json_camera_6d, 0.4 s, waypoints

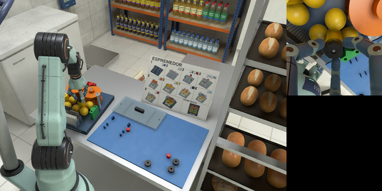R -351 13 1306, -1 75 66, 100 4 -4, 38, tips 0 -27 146, 25 10 146, -22 16 146. Base. Camera 1022, 1 -75 -66
{"arm": {"position": [-0.351, 0.013, 1.306], "rotation": [0.057, -0.658, 0.751, 0.998, 0.043, -0.038], "gripper": 0.038, "thumb": [0.000, -0.027, 0.146], "index": [0.025, 0.010, 0.146], "middle": [-0.022, 0.016, 0.146]}, "base": [0.000, 0.000, 0.000]}

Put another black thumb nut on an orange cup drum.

{"arm": {"position": [-0.316, -0.014, 1.268], "rotation": [-0.071, -0.660, 0.748, 0.997, -0.041, 0.058], "gripper": 0.048, "thumb": [0.000, -0.032, 0.146], "index": [0.028, 0.016, 0.147], "middle": [-0.028, 0.017, 0.147]}, "base": [0.000, 0.000, 0.000]}
